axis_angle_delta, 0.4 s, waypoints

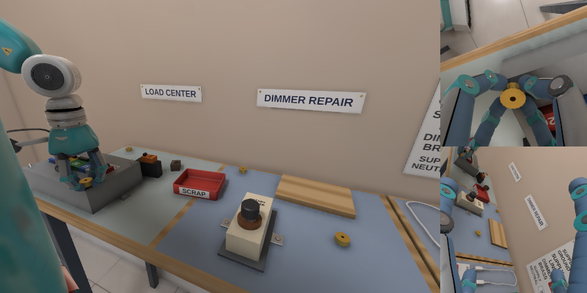R 402 -236 1166, 3 100 -7, 100 -3 5, 126, tips 0 -73 123, 72 0 123, 0 72 123, -72 0 123. L 159 527 926, -1 0 -100, -75 66 1, 20, tips 0 16 123, 17 0 122, 0 -18 122, -17 0 123. Base. Head 48 22. Camera 137 69 1151, 62 69 -37, 74 -67 0

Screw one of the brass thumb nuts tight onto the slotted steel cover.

right position: 0.0 0.0 0.0
left position: 0.0 0.0 0.1; rotation: -0.01 0.01 -1.00 52.3; gripper: 0.4; thumb: 0.0 -0.7 -0.4; index: -0.9 0.0 -0.4; middle: 0.0 1.0 -0.5; ring: 1.0 0.0 -0.5
base: 0.0 0.0 0.0
